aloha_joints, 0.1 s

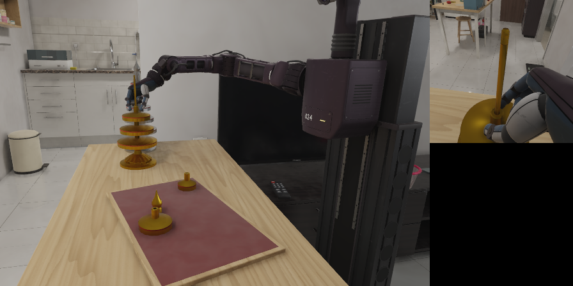R joints 112 70 -111 88 -86 40 -127, 587 -335 196, 23 53 -82, 92 -40 0, 13, tips 13 21 104, 12 58 105, 5 36 60, -8 34 53, -18 33 48. Torso joints 525. Base. Camera 764 722 372, -39 -88 -27, -92 40 2
[1.948, 1.222, -1.939, 1.535, -1.501, 0.707, -2.209, 0.17, 0.013, 0.021, 0.104, 0.012, 0.058, 0.105, 0.005, 0.036, 0.060, -0.008, 0.034, 0.053, -0.018, 0.033, 0.048, 0.525, 0.000, 0.000, 0.000]

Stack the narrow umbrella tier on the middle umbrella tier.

[1.948, 1.222, -1.939, 1.535, -1.501, 0.707, -2.209, 0.19, 0.013, 0.019, 0.104, 0.012, 0.060, 0.105, 0.005, 0.036, 0.062, -0.008, 0.034, 0.055, -0.018, 0.033, 0.050, 0.525, 0.000, 0.000, 0.000]
